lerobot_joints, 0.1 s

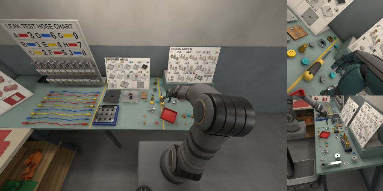R joints 11 7 3 128 26 10 -33, 472 -30 943, 0 0 -100, 100 0 0, 49, tips 12 8 104, 20 70 105, 5 70 105. Torso joints 548. Base. Head 0 50. Camera 17 161 1516, 64 0 -77, 0 -100 0
{"j1.pos": 11.0, "j2.pos": 6.8, "j3.pos": 2.9, "j4.pos": 127.8, "j5.pos": 26.3, "j6.pos": 9.8, "j7.pos": -32.6, "grip.pos": 61, "thumb_x.pos": 12.2, "thumb_y.pos": 8.4, "thumb_z.pos": 104.4, "index_x.pos": 19.8, "index_y.pos": 70.1, "index_z.pos": 105.2, "middle_x.pos": 4.9, "middle_y.pos": 70.2, "middle_z.pos": 105.0, "t1.pos": 548.3, "forward.pos": 0.0, "left.pos": 0.0, "turn_left.pos": 0.0, "pan.pos": -0.1, "tilt.pos": 50.0}

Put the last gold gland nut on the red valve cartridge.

{"j1.pos": 11.3, "j2.pos": 6.8, "j3.pos": 3.1, "j4.pos": 127.8, "j5.pos": 26.7, "j6.pos": 9.9, "j7.pos": -33.1, "grip.pos": 62, "thumb_x.pos": 12.3, "thumb_y.pos": 8.1, "thumb_z.pos": 104.4, "index_x.pos": 19.8, "index_y.pos": 70.3, "index_z.pos": 105.2, "middle_x.pos": 4.9, "middle_y.pos": 70.4, "middle_z.pos": 105.0, "t1.pos": 548.3, "forward.pos": 1.8, "left.pos": 21.0, "turn_left.pos": 0.0, "pan.pos": -0.1, "tilt.pos": 50.0}
